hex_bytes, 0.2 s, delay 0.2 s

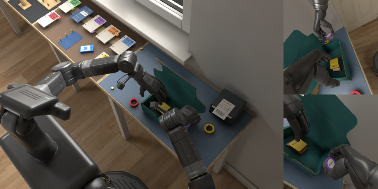R 82 1077 530, 0 100 0, 67 0 75, 40, tips 15 16 124, 21 71 125, 4 72 125, -12 66 122, -27 67 110. L -54 1081 658, 0 100 0, -89 0 46, 78, tips 15 0 125, 21 -93 126, 4 -93 126, -12 -94 122, -28 -95 107. Base. Camera 2007, -8 84 53, 100 9 0

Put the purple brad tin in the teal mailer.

9268489018047FA84BBC48008008008008008008008008008008008008008008007F086E7FF8067FE57A2E1800800800800800800800800800800800800800800800800800800
